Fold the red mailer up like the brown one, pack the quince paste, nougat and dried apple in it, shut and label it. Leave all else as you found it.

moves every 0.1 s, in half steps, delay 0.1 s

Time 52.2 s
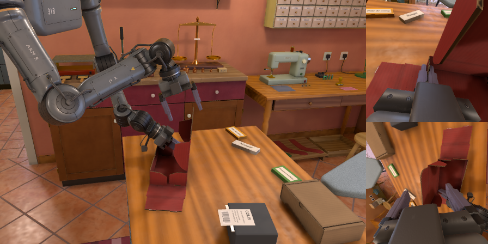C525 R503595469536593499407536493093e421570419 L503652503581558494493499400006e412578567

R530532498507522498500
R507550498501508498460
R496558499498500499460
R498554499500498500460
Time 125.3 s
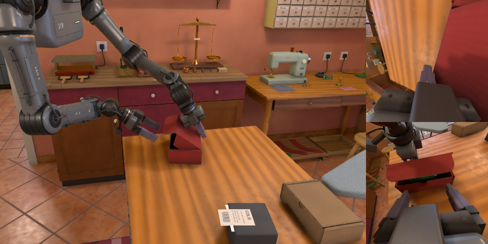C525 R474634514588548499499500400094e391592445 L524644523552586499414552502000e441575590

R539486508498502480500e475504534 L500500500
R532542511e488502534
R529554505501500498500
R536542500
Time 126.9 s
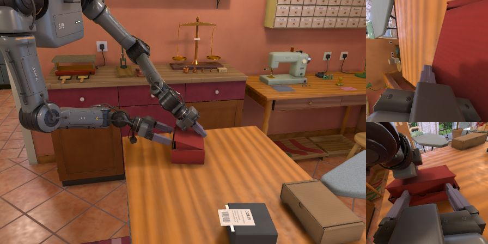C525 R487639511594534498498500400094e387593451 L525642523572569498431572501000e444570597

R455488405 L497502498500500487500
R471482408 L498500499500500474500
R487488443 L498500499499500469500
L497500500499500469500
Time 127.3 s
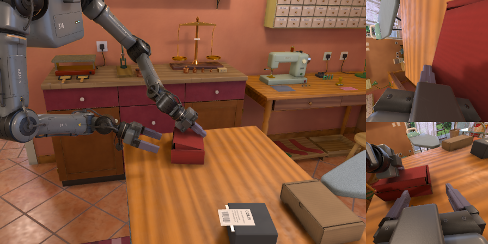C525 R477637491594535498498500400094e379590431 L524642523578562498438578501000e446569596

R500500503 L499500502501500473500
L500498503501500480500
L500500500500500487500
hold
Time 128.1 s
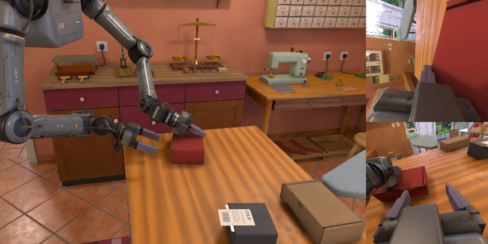C525 R476637489594534498498500400094e379590429 L524642523590544498456590501000e448568590

R517500447475494496460 L499492502500500510500
R522500431468494495500 L498484499499500520500
R525500428467492494500e520482452 L496478499500500528500
R523500429467492494460e521478451 L493474502501500531500
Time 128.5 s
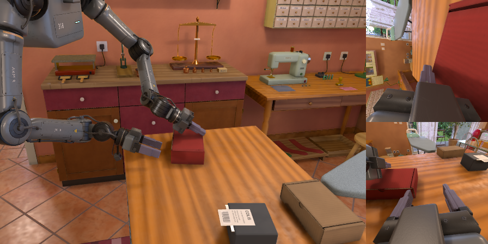C525 R479637479595531496501484401079e381588422 L524640523586551498449586501000e448567594

R523500426465492495460 L493472502499500533500
R522500428465492495470 L489472504501502534500
R523498429465494495500 L488472506501502534500
R523500429465494495500 L488470506501500534500
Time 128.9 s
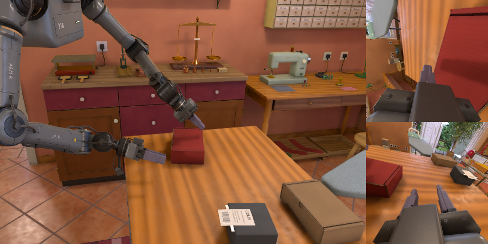C525 R485637461596526494507455411042e384583412 L521633523568573498427568502000e443569601

R525500428467492494500 L488470508499500533500
R523500426467492494500 L490474510500500528500
R522500428465492495500e517476465 L490480510501500524500
R522500431465492495500e518476468 L495488506500500516500
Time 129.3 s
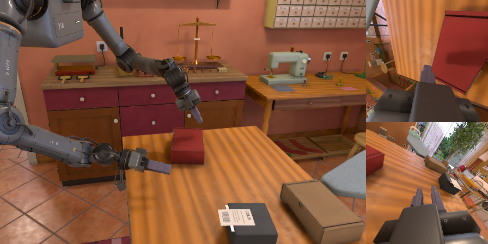C525 R490637445598520494509433426024e387578404 L519627525549587498413549502000e433579593

R525498428467494494500e516478474 L498494503501500508500
R522500431467492494500
R522500431465492495500
R522500428465494495500
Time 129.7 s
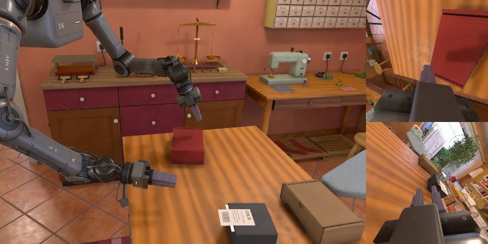C525 R495637429599514495510415448024e390573398 L518626526544590498410544503000e430582586

R523500429465494495500
R522500431465492495500
R523500429467492494500
R524500432467492494500
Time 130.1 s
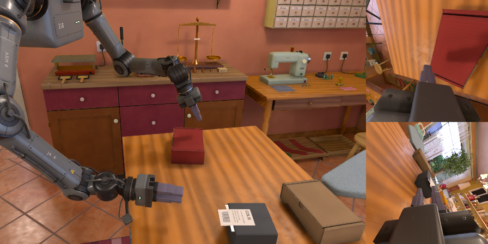C525 R500636415599510497509405470024e393570394 L518626526544590499410544503000e430582586

R527500437468492495500
R539504444471494498500
R553508456477496497500
R561512475487498497500
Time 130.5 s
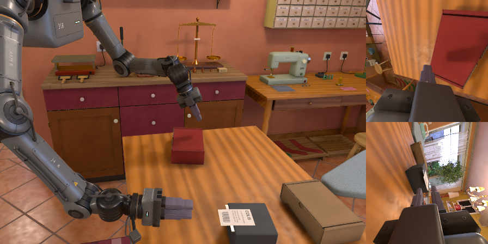C525 R506637400600506501506400494024e398570395 L518626526544590498410544503000e430582586

R560512492
R537508499
hold
L497500498499500502500
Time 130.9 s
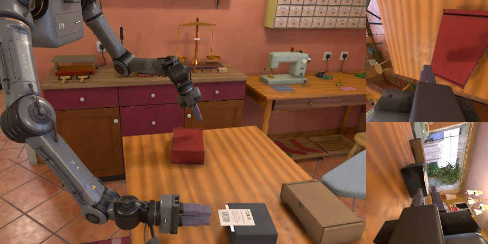C525 R518639397600505502505400500024e407574404 L518625526544590499410544503000e430582586

R498500499 L498500499
hold
hold
hold
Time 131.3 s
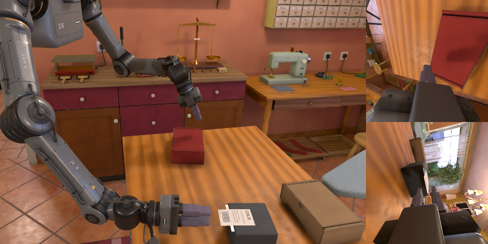C525 R518639397600505502505400500024e407574404 L518626526544590498410544502000e430582586

R521504499500502500500
R542506498500504500500
R549504503
R537502502
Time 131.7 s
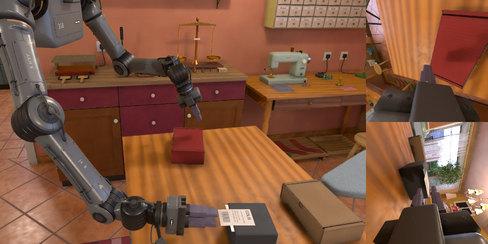C525 R523640397600505501505400500024e411575408 L518626526544590498410544502000e430582586

R518502499
hold
hold
R498500499500500500476
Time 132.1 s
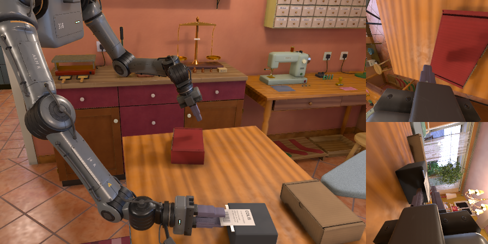C525 R528640397600505500505400500024e415577414 L518626526544590498410544502000e430582586

hold
hold
hold
hold
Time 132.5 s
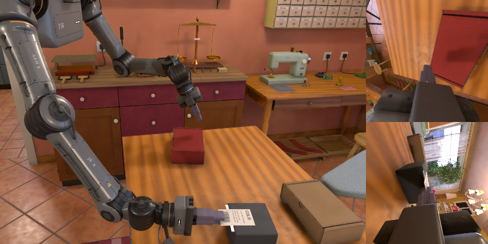C525 R528640397600505500505400500000e415576414 L518626526544590498410544502000e430582586

hold
hold
hold
R497492500
R489480501 L498500499
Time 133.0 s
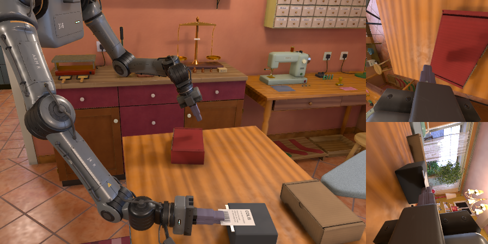C525 R528640397600505500505400500000e415577414 L518626526544590498410544502000e430582586

R471464505e466462421 L494502488502500501500
R459454513 L492504478502500504500
R461462543500500503500 L494504475501500506500
R466478581500500503500 L494502482
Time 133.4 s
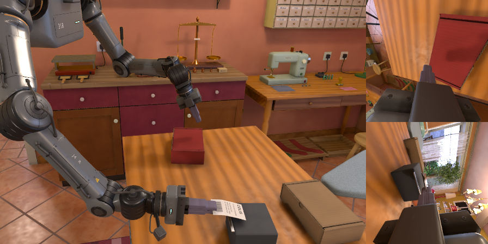C525 R521631399600506500506400500000e408569399 L517626523542591499409542503000e431582584

R471490600500500503500 L495502493502498501500
R477496602500500503500
R479500601500500503500
R479500601500500503500
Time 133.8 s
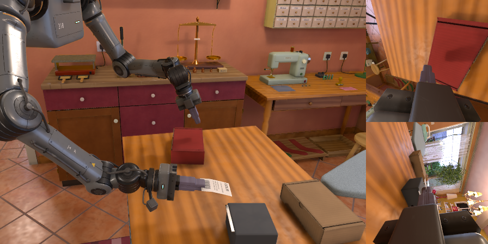C525 R515629420600509499509400500000e404568395 L516626521541591500409541502000e431582581

R479500603500500503500e506522528
R479500601e509524533
R479500601500500503500
R479502601499502504500
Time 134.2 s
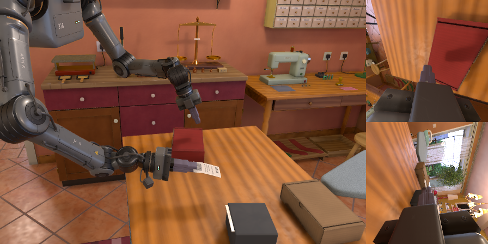C525 R510629443599511499511401500000e404573401 L516626521541591500409541502000e431582581

R477500599
R479500601500500503500
R479500601e508528557
R478500598500500503500
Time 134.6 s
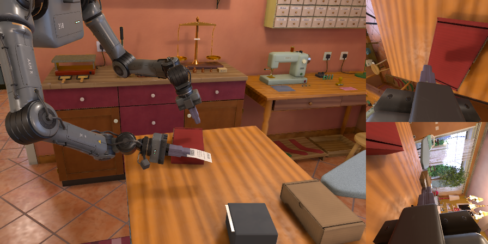C525 R505629466599513498513401500000e404580412 L516626521541591500409541502000e431582581

R479500601500502503500
R479500601500502503500
R479500601500500503500
R480504599499500504500e503518579
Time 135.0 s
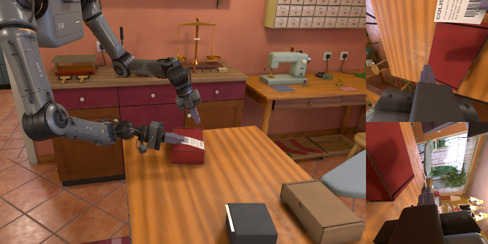C525 R501629488599516497515401500000e405586428 L516626521541591500409541502000e431582581

R486510601e504514591
R494512597e502510597
R495516583502500501500e500506587
R500516561
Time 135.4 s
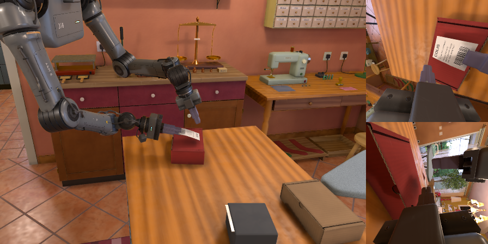C525 R498632510598517497517401500000e406590448 L516626521541591500409541502000e431582581

R501510531
R500502510
hold
hold
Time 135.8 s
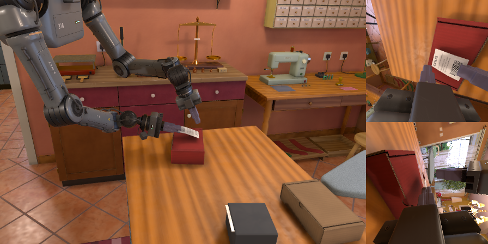C525 R498633516598517497517402499000e405590457 L516626521541591500409541502000e431582581

R502520497 L498536480500500513500
R504538495 L494570462500502523500
R501532496 L494566469498502516500
R498518499 L495550493499500504500
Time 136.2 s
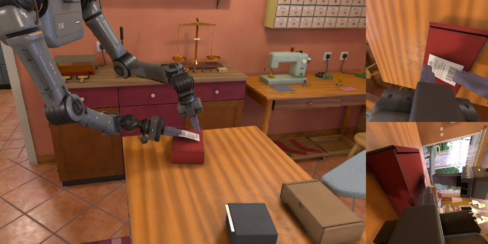C525 R499638516598517497517402500000e405590459 L516636515531595499405531503000e433582575

R498508503500500500500 L496536505
L499522502
R501496498 L501512498
R500492500500500500513 L501510498
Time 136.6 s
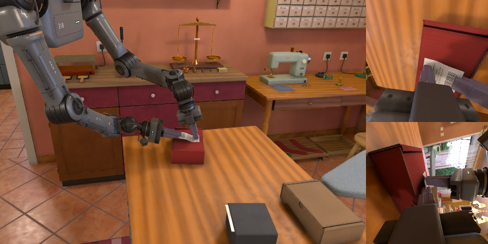C525 R498640516598517497517402500000e405590461 L515642516531595499405531503000e434581576

hold
L498510499
hold
hold
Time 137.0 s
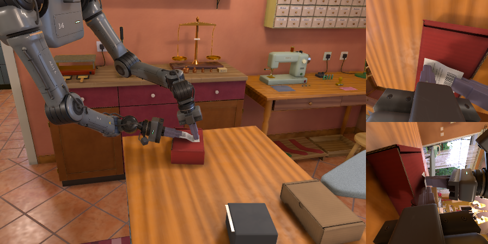C525 R499639516598517497517402500004e405590460 L515643516531595499405531503000e434581576

hold
hold
hold
hold
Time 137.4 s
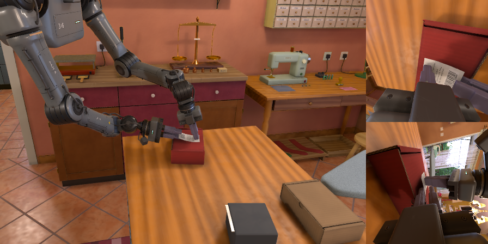C525 R498639516598517497517402500013e405590460 L515643516531595499405531503000e434581576

hold
hold
R500500497
R499500494
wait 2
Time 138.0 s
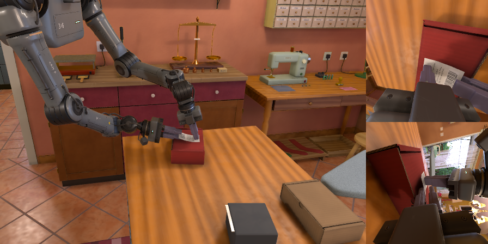C525 R498639516598517497517402500013e405590460 L515643516531595499405531503000e434581576

hold
R480492502
R460484499
R451478466e462512444
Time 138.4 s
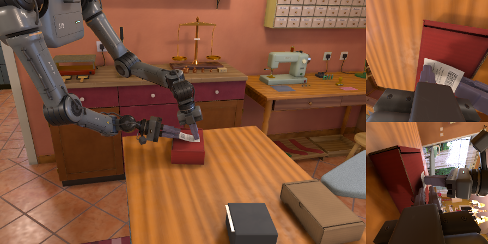C525 R496638516598517497517402500013e404590459 L515643516531595499405531503000e434581576

R452474429e441512414 L497508500
R466472404e435506402 L497492500
R481468398e456494398 L493476499
R493466397 L476478498
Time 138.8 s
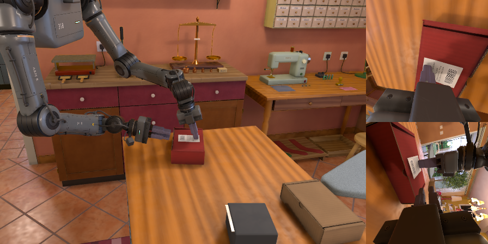C525 R487632500598518497518402500013e392592443 L515641516531595499405531503000e434581576

R501468396501500498540 L459492500
R501472399501500498540 L463510501
R502476402500500500540 L483520502
R506480418500500500540 L499522502
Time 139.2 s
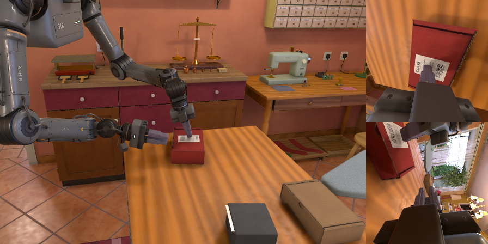C525 R486625477598518498518402499016e388587420 L508641516531595499405531503000e429584577

R505484443500500500540 L500520500
R501492473500500500540e504486475 L499494502
R499500492500502500540 L493476502
R500502500500502500540 L474476500
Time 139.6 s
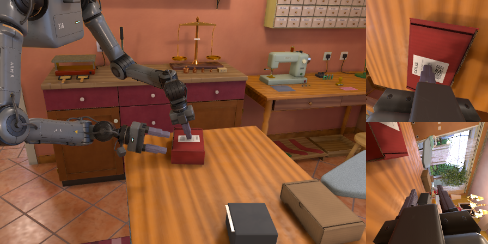C525 R487622466598518498518402499053e387581408 L507641516531595499405531503000e429584578

R502500501500500500540 L456492501
R500500500500500500527 L463510501
L484520500
R502500501 L499524502
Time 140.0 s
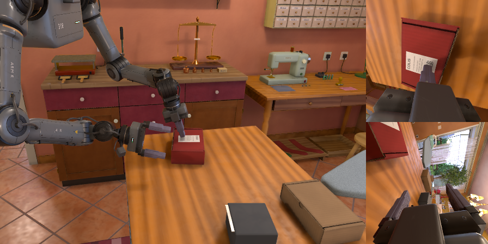C525 R487622466598518497518402499094e388581408 L500641516531595499405531503000e424586580

L500524500
L500514500
L497512500
hold
hold
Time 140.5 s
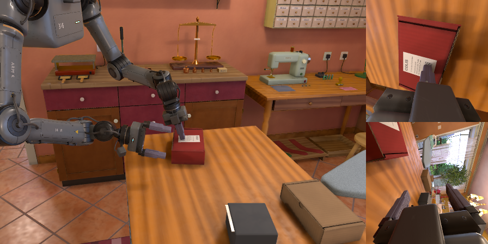C525 R487622466598518497518402499094e388581409 L501643516531595499405531503000e424586581

hold
hold
R497500500
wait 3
L497490500
L499466507500500497500
L506442528500500484500
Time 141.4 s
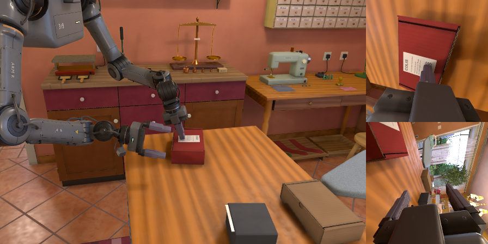C525 R487622467598518497518402499094e388581409 L500642516531595499405531503000e424586581

L512438556500500474540
L513452580500500477540
L513472592500500484540
L511484596500500487540
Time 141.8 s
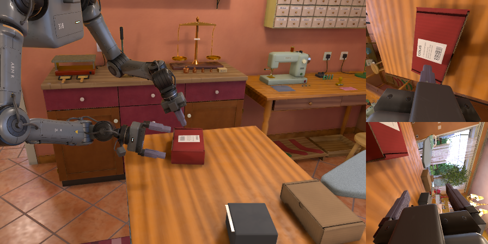C525 R487622467598518497518402499094e388581409 L502630527545590499411545503003e421585594

L506486595499500489540e477472587
L502488578499500492540
L501492557499500494540
L500498528500500497533
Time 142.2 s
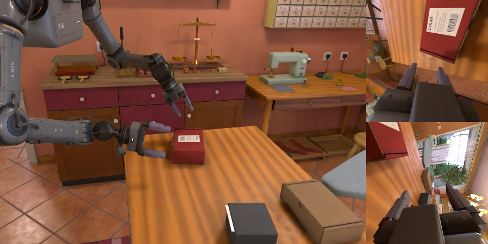C525 R487622467598518497518402499094e388581409 L504627546551586498414551502054e416580613

hold
hold
hold
hold
